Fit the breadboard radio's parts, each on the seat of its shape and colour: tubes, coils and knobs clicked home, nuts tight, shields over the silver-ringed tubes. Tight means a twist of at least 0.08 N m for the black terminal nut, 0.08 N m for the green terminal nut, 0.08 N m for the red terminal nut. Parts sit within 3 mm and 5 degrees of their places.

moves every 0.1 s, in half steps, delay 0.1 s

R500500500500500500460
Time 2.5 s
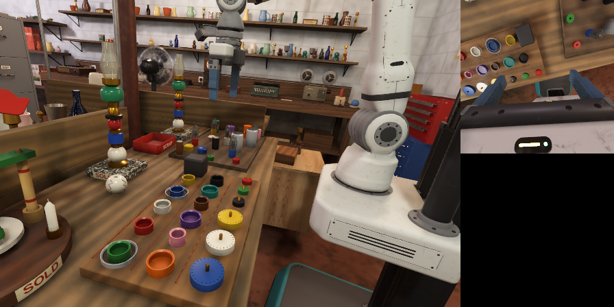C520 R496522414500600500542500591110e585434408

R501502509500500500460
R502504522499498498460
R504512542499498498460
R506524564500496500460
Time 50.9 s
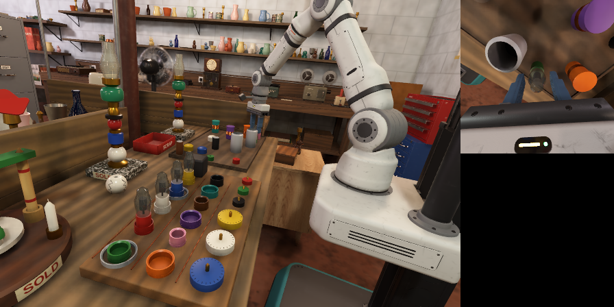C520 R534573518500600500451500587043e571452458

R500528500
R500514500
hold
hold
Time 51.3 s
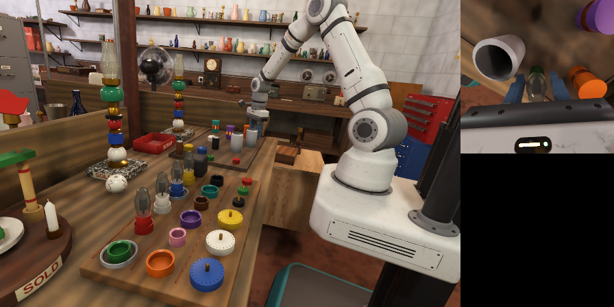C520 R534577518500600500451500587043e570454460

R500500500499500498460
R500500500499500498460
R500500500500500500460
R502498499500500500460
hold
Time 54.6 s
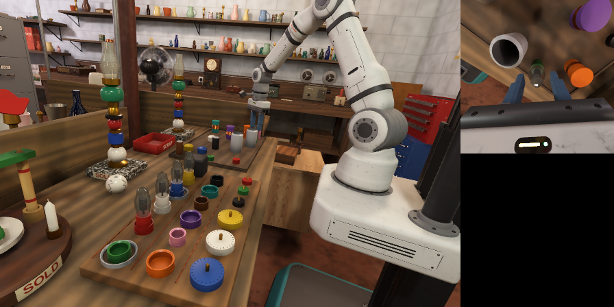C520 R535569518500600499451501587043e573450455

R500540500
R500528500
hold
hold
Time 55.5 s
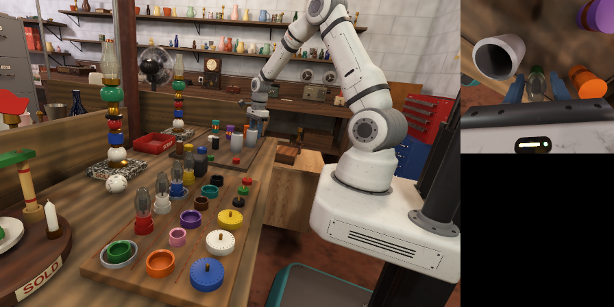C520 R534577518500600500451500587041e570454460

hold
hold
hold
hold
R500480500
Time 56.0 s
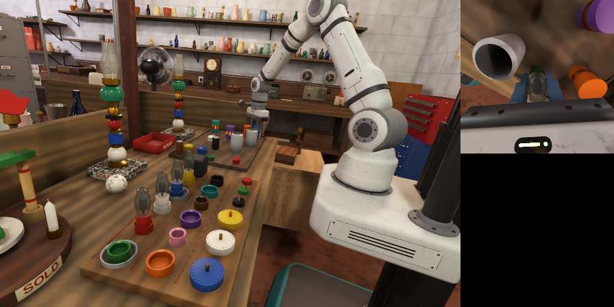C520 R534577518500600500451500587028e570454460

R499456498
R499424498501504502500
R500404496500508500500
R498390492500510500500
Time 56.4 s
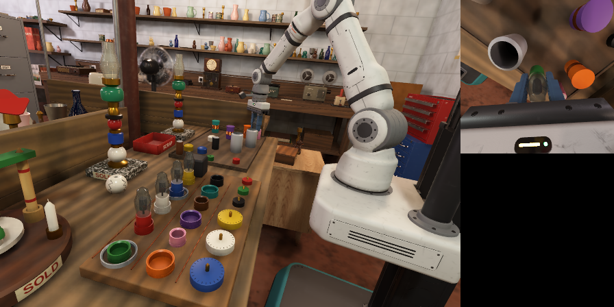C520 R534566518500600500453500588030e572450456

R494390487500510500500
R492402479500510500500
R487422471500508500500
R480454451499506498500
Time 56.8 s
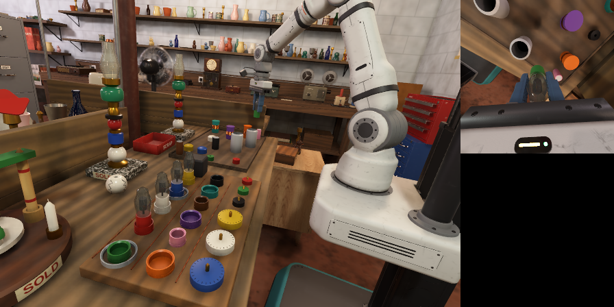C520 R533544514500600500459499591029e578443445

R473478432499506498500
R465490411500508500500
R461492400498510501500
R458494395498510501500
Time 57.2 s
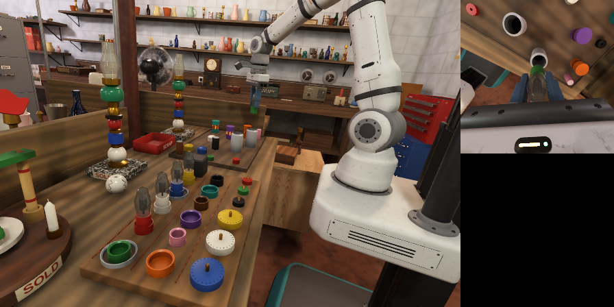C520 R527539499500600501464499593028e580439435

R456494393498510501500
R456494393500510500500
R458492392500510500500
R456494393498510501500
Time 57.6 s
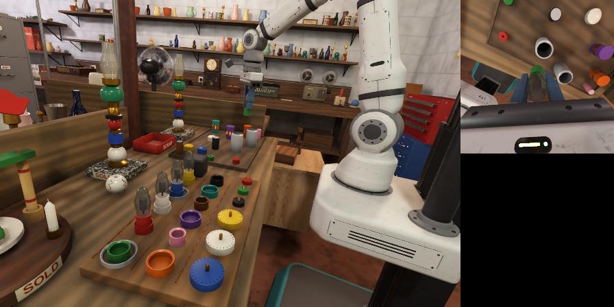C520 R517538476500600501471499596028e582436424

R458494395498510501500
R458494395497510499500
R456492393497510499500
R455492394498510501500
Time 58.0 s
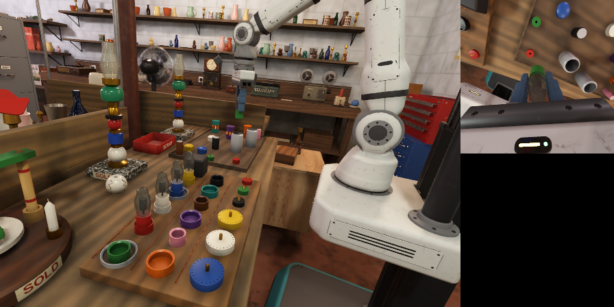C520 R507536450500600500479500598028e583435415

R456492393500510500500
R455494394500510500500
R455494394498510501500
R455494394498510501500
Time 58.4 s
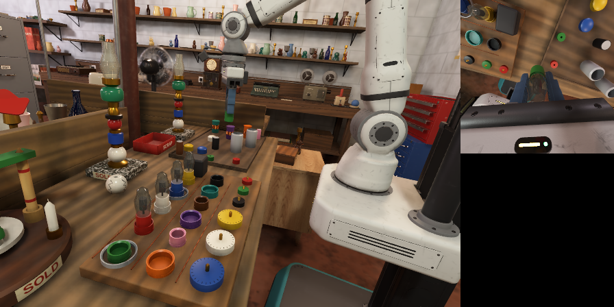C520 R499535431500600501486499599028e581435412

R455492394498510501500
R455492394498510501500
R455494394498510501500
R455494394500510500500
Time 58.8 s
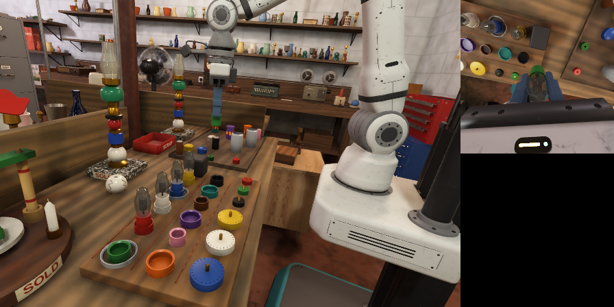C520 R490533408500600501493499600028e577436407

R454494392499510498500
R454492392497510499500
R455492394498510501500
R456494393498510501500
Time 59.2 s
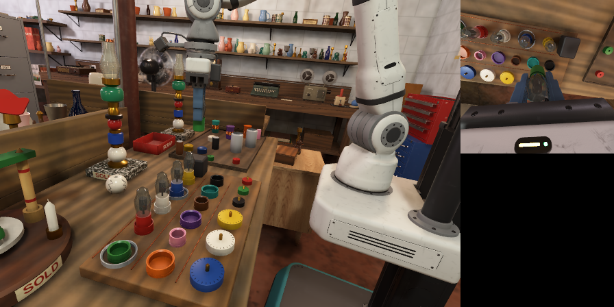C520 R480532382500600500502500600028e565440399

R455498391498510501500
R455504394500510500500
R455508394500510500500
R456518396498510501500
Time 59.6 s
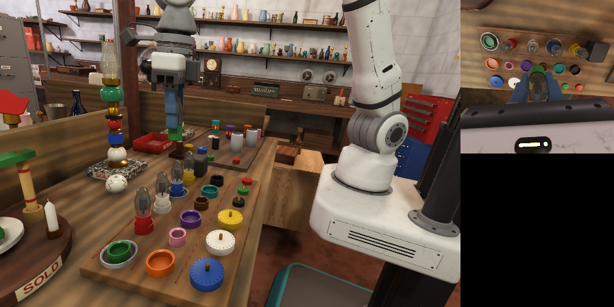C520 R472532362500600501508499600028e557444392

R457528398498510501500
R460542403500510500500
R461556409500510500500
R468572424498510501500
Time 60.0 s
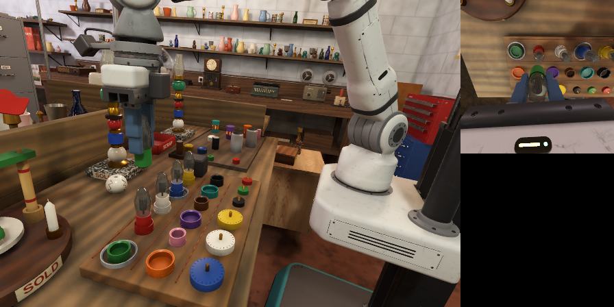C520 R463539341501600501516499599028e546454381

R474586438498510501500
R483592456498508501500
R489590474499508503500
R496570489
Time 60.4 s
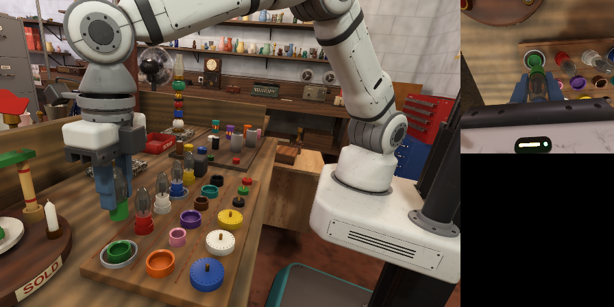C520 R458557329501600500522500598028e536466371

R498546497500504500500
R500522500
hold
hold
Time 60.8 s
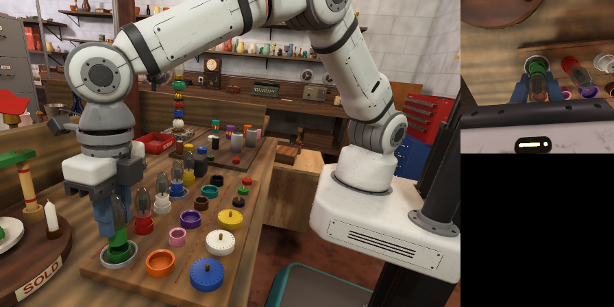C520 R458566328500600500525500597028e533470369

R500498500
R500500500
R502508499
R502516499
R502520499
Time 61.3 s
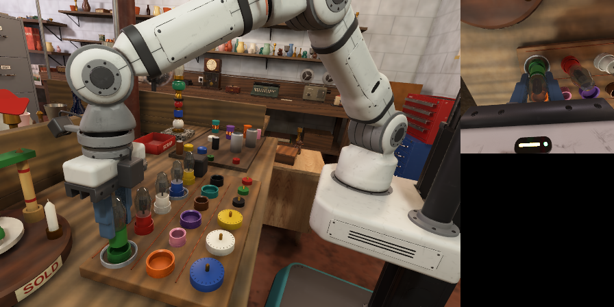C520 R458567328500600500525500597028e533470369

R500516500
R500516500
R500520500
R500522500
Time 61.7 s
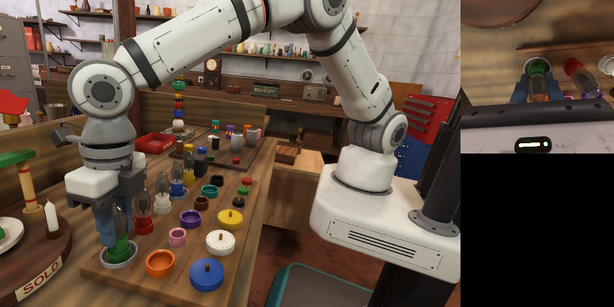C520 R458571328500600500525500597028e532472368

R500522500
R500528500
R500532500
hold
hold
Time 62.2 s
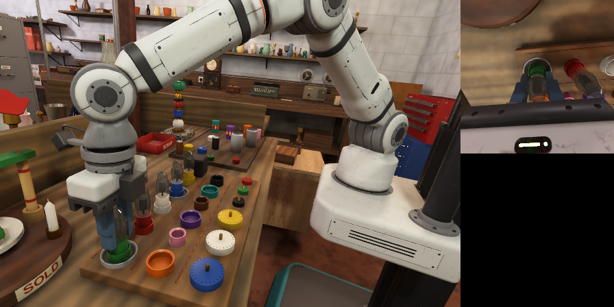C520 R458572328499600500525501597028e532472368

R500520500
R500508500
R500502500
R500496500
hold
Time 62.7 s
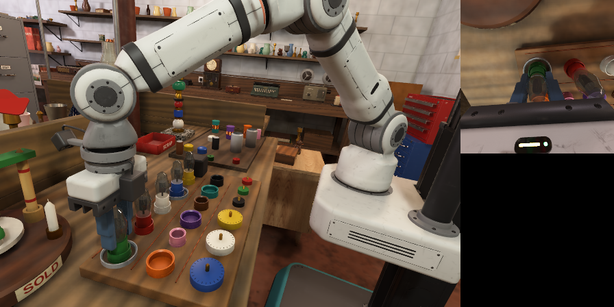C520 R458572328500600500525501597028e532472368

hold
R500494500502500499512
hold
hold
R500500500
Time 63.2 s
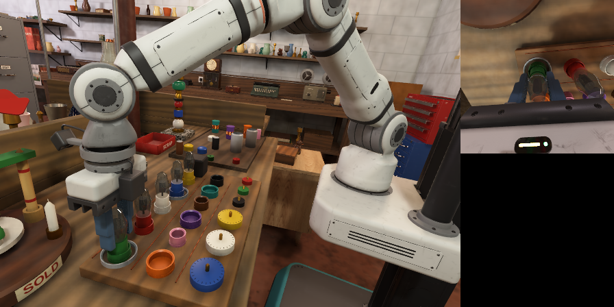C520 R458571328500600500525500597036e532472368

R500492500500500500500
R501472502
R501448502
R500430500
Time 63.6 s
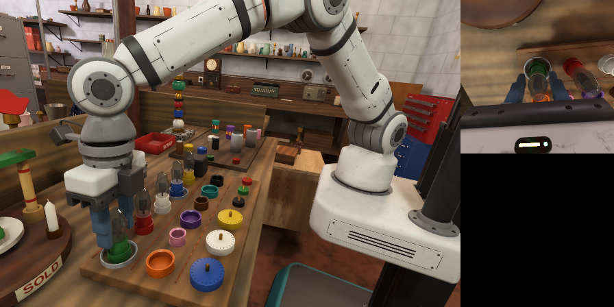C520 R458569328500600500525500597040e533471369

R501430506500500500512
R507446519
R514466543
R525478572
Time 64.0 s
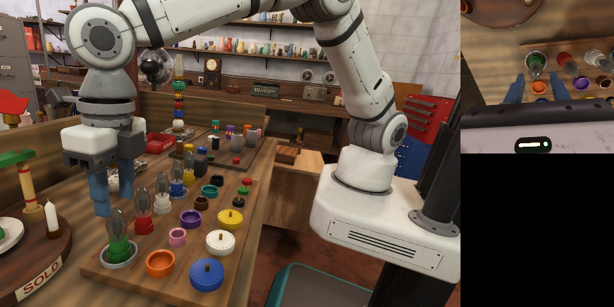C520 R458555330500600500525500597048e536465371

R533484593
R536490602
R536496607
R536498609
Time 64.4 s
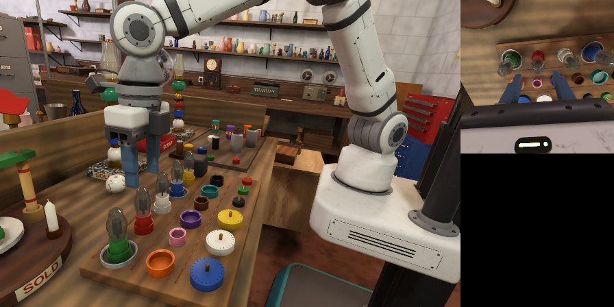C520 R464552347500600499525501597052e543455381

R537498608
R537500608
R536500607
R536500607
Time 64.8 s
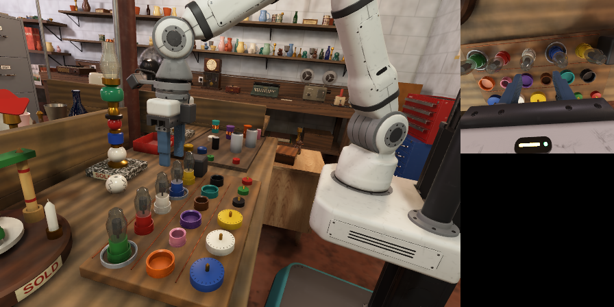C520 R472552370500600499525501597052e551447393

R536502607
R537502608
R536502607
R535502608
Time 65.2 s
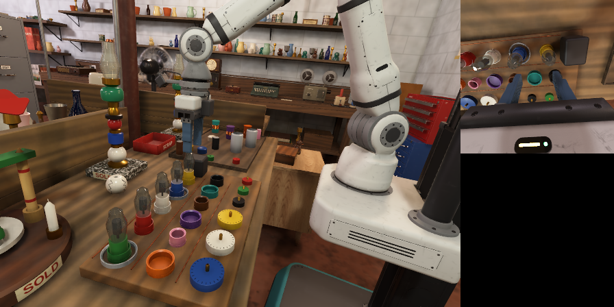C520 R480552393500600499525501597052e558443402

R535502608
R536502607
R536500607
R536502607
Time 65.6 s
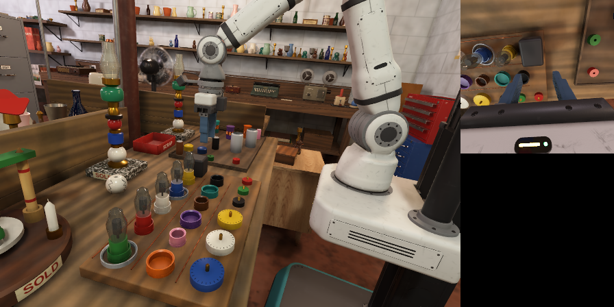C520 R488552419500600499525501597052e565440412

R535502608
R535502608
R535500608
R535502608
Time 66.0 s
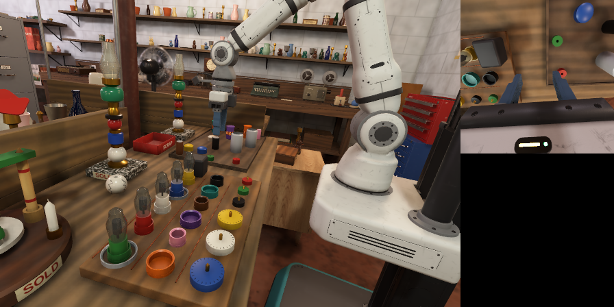C520 R495553439500600500525501597052e567439417

R535502608
R535502608
R536502607
R535502608
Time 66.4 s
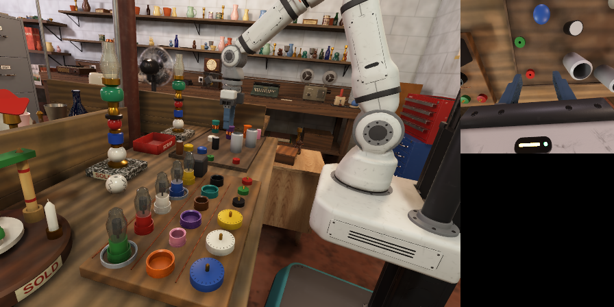C520 R502553462500600500525500597052e569440425

R535502608
R535504608
R535506608
R534508606
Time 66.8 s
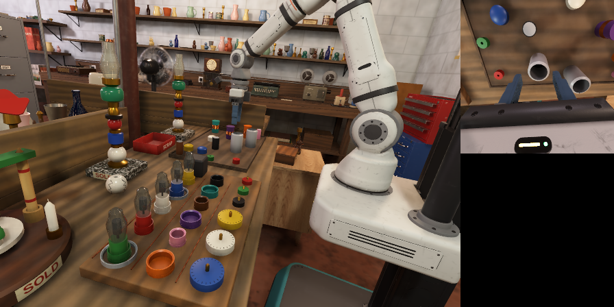C520 R510554485500600500525500597052e569442435

R534510606
R535512608
R535516608
R534520606
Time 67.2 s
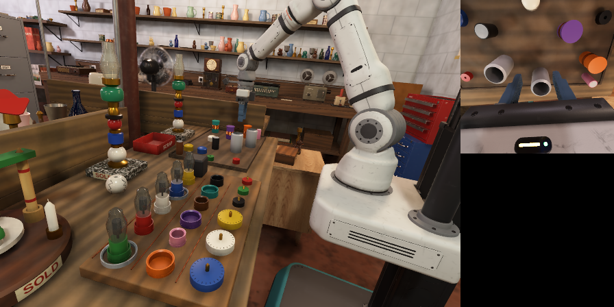C520 R517556508500600500525500597052e568447447

R532524600
R530526592
R524526574
R517524551
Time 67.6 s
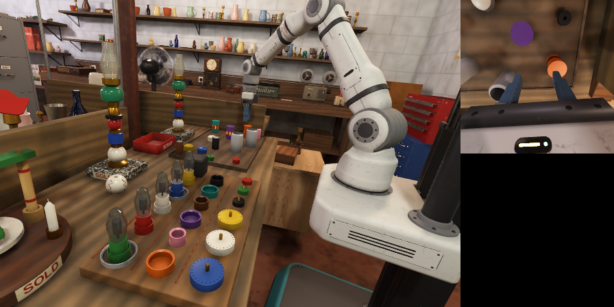C520 R524561529500600500525500597052e568456461

R509516527
R504506511
hold
hold
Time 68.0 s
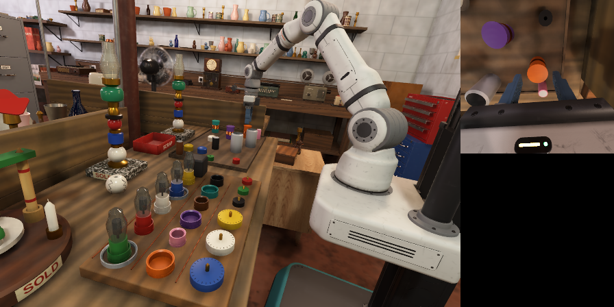C520 R527564537500600500525500597052e568460466

hold
R500514500
R500532500
R500548500498500501500
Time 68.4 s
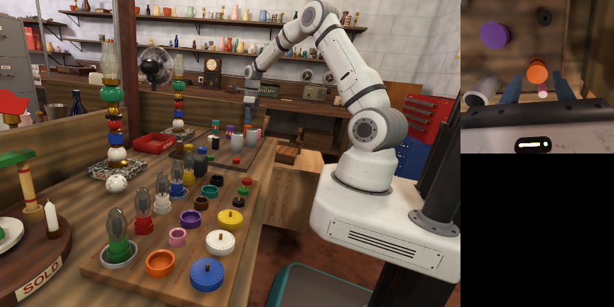C520 R527566537500600500525500597052e568460466

R502554499
R502546499
R502532499
R500514500
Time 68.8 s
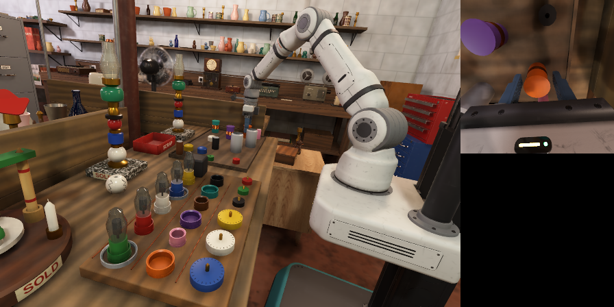C520 R527576537500600500525501597052e566464470

hold
R500500500
R500500500500500500460
R500500500500500500460
R500500500500500500460
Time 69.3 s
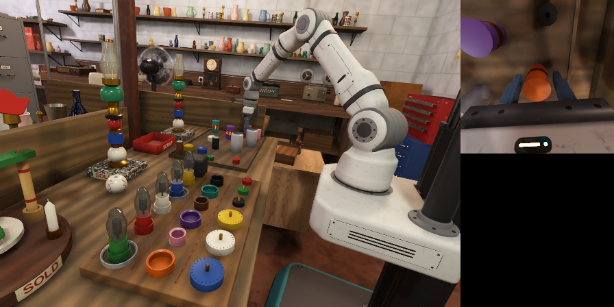C520 R527578537500600500525500597051e565465471

R500500500500500500460
R500500500500500500461
hold
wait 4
R500480500
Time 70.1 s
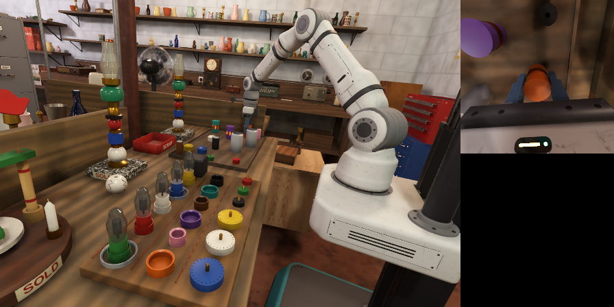C520 R527578537500600500525500597038e565465471

R501456497
R497428483
R491414466
R485416441
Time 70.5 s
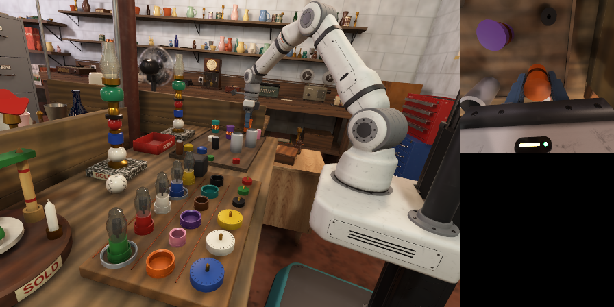C520 R526567534500600500525500597038e567461467

R482430420
R479448403
R476462395
R475476393
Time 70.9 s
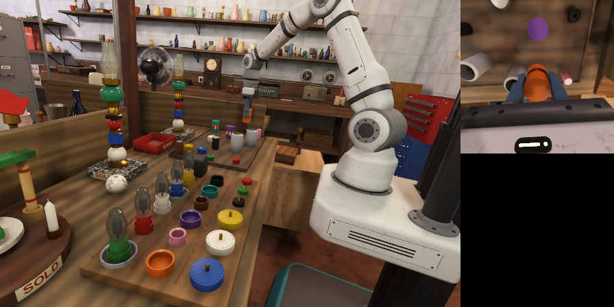C520 R522553517500600500525500597038e570450453

R474484392
R475492389
R475496389500500500500
R473500390
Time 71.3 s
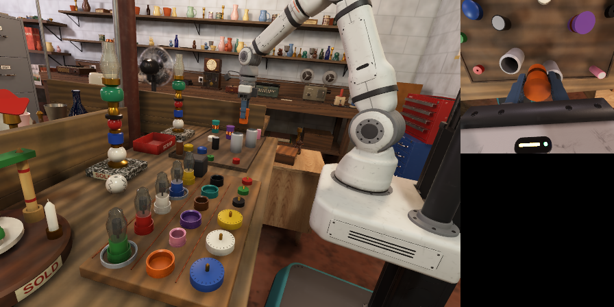C520 R517551494500600500525500597038e572443439

R473502390
R473504390
R475504389
R475504389
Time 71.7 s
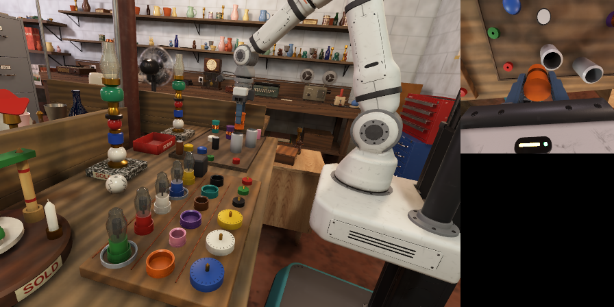C520 R511551470500600501525499597038e574439427

R473504390
R473504390
R472504391
R473504390
